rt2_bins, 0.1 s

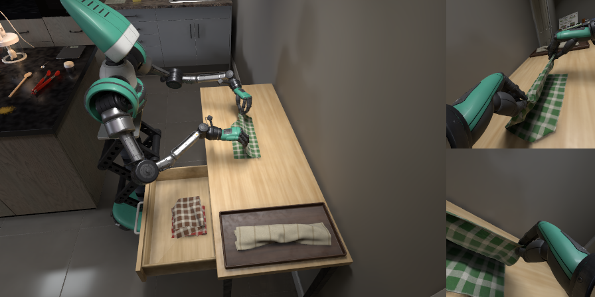R 578 -200 962, 62 -3 -78, 78 -13 62, 0, tips 14 43 124, 17 54 126, 4 52 126, -13 47 121, -28 49 109. L 609 39 960, -4 -49 -87, -61 70 -37, 0, tips 15 -38 124, 23 -50 126, 3 -48 125, -13 -47 122, -28 -49 110. Base. Camera 354 -1139 1863, 9 71 -70, 99 -12 0

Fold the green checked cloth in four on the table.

0 124 128 125 126 126 127 255 128 128 128 128 128 128 128 128 128 128 128 128 128 128 128 125 128 125 130 122 121 255 128 128 128 128 128 128 128 128 128 128 128 128 128 128 128 128 128 128
